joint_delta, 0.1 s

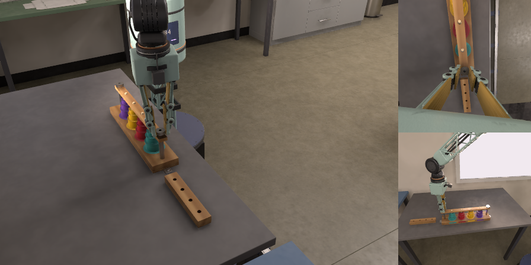R joints 23 62 66 0 53 169, 948 -382 946, 0 0 -100, 21 98 0, 27. Torso joints 234. Base. Camera 1867 -725 1574, -74 38 -56, 47 89 -1

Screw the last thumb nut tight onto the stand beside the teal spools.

R500499502500500495512
